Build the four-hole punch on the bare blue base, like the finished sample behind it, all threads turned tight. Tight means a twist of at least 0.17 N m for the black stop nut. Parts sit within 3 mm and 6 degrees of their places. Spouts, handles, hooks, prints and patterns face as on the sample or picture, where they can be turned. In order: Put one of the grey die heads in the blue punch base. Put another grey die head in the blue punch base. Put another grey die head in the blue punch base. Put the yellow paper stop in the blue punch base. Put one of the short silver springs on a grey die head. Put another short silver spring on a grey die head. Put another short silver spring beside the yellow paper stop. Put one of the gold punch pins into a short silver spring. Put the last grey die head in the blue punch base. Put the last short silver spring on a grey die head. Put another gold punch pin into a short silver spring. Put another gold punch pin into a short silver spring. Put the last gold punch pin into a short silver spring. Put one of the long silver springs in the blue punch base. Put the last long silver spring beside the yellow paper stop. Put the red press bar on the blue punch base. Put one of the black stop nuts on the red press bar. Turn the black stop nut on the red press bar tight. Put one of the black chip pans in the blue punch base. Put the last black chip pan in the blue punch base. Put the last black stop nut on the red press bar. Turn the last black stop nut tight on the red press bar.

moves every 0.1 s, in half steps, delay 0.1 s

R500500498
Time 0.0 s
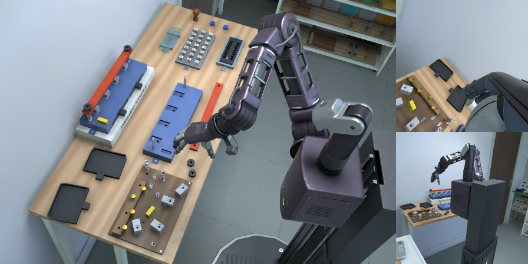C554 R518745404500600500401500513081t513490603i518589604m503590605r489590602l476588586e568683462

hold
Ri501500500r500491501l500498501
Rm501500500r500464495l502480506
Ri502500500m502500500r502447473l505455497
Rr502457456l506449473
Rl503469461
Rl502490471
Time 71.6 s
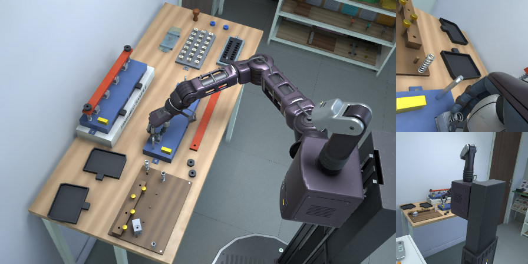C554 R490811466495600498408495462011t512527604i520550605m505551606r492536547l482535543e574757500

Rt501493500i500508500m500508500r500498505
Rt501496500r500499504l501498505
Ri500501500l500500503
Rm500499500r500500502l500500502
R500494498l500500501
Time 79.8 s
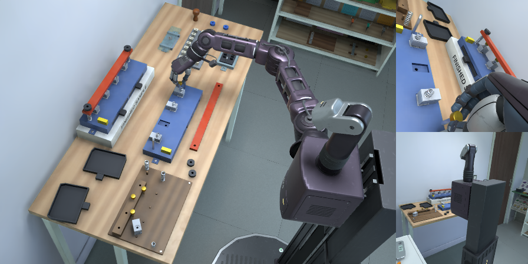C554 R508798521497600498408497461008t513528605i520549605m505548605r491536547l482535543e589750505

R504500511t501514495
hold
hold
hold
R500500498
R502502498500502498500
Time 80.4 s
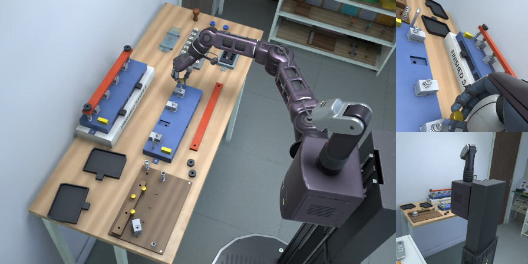C554 R508798522497600499408497461008t513528604i521549605m505548605r491536547l482535543e589751505

R505506497501502496500
R505508497
R503510496
R501510496
R501510496
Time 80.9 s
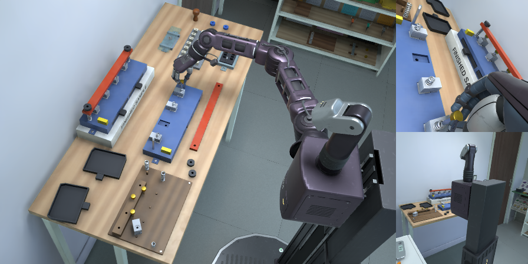C554 R509801522499600499408499462008t513528604i521549605m505548605r491536547l482535543e589751505

R500508498
R500508498
R500510498
R502510498
R502510498
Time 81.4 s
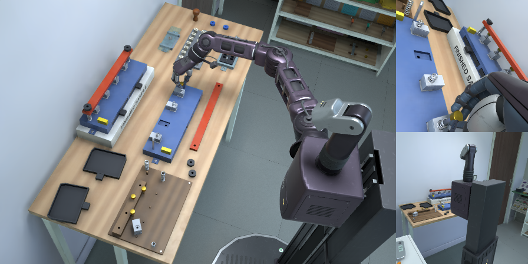C554 R509804522499600499408499462008t513528604i521549605m505548605r491536547l482535543e589752505

R500508498
R501510496
R501510496
R500510498
R500508498
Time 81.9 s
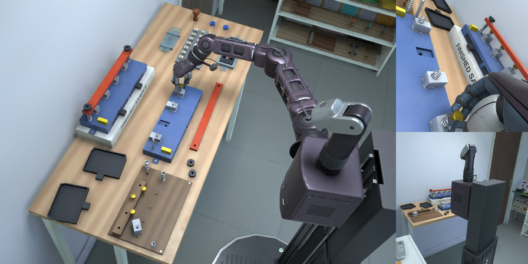C554 R509807522499600499408499462008t513528604i521549605m505548605r491536547l482535543e588753505

R501508496
R501508496
hold
hold
R500500498
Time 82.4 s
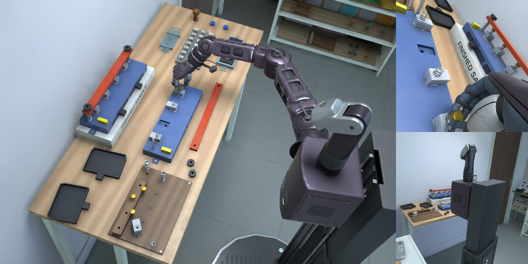C554 R509808522499600499408499462008t513528604i521549605m505548605r491536547l482535543e588754504

hold
hold
Rt500506498i499497499m500496499
Rt500499500i500499500m500499500
Rt500498500i500502500m500502500
Rt500497500i500504500m500504500
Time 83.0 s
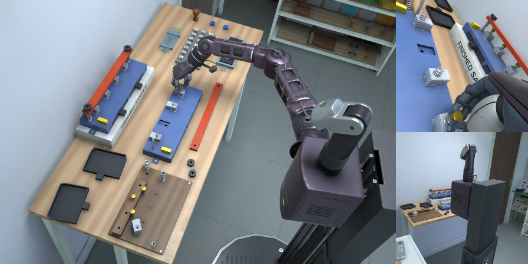C554 R509808522499600499408499462010t513526604i521550605m505548605r491536547l482535543e588754504

Rt500491500i501511500m500513500r500500501l500500501
Rt500489500i500511500m500514500r500497503l500498504
Rt500493500i499508500m500509500r500498505l500499503
Ri499503500m500503500r500499503l501498504
Rr500500502l500500502
